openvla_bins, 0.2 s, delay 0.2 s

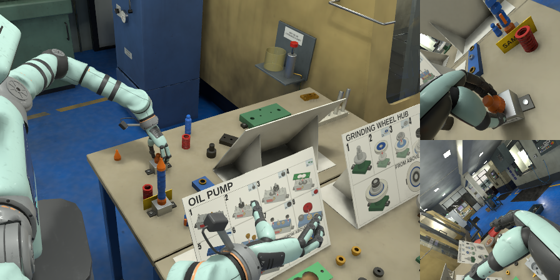R 119 116 637, 23 -51 83, 96 24 -12, 81, tips 13 -10 103, 18 89 104, 3 90 105. L -179 63 1397, -7 80 59, -80 -40 45, 30, tips 13 -18 104, 20 -61 105, 5 -60 105. Base. Camera 1788, 6 -81 -59

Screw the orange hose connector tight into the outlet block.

128 128 128 128 128 128 255 128 128 128 128 128 128 128 128 128 129 128 128 128 127 127 94 128 128 128 128 128 128 128 128 128 128 128 128
